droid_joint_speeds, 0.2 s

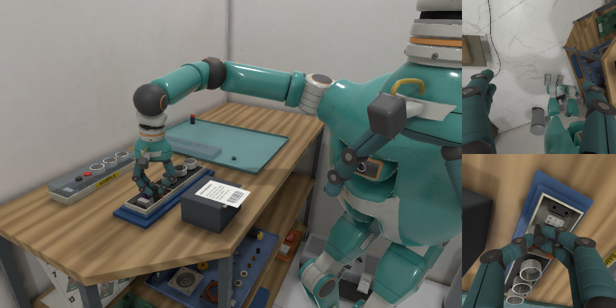R joints 116 68 -83 83 96 -89 74, 597 -271 60, 1 -8 -100, 84 -54 5, 7, tips 0 -14 145, 12 11 145, -12 7 145. L joints 156 75 -102 83 -59 103 -51, 521 263 289, 0 0 -100, 0 -100 0, 126, tips 0 75 145, 12 -74 147, -12 -74 147. Torso joints 357. Base. Camera 783 371 462, -49 -76 -42, -85 53 3

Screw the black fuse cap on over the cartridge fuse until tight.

[0.00, 0.01, 0.00, 0.01, -0.01, 0.01, 0.00, 1.00, 0.000, 0.000, 0.000, 0.000, 0.000, 0.000, 0.000, 0.000, 0.000, 0.00, 0.00, 0.00, 0.00, 0.00, 0.00, 0.00, 0.00, 0.000, 0.000, 0.000, 0.000, 0.000, 0.000, 0.000, 0.000, 0.000, 0.000, 0.000, 0.000, 0.00]
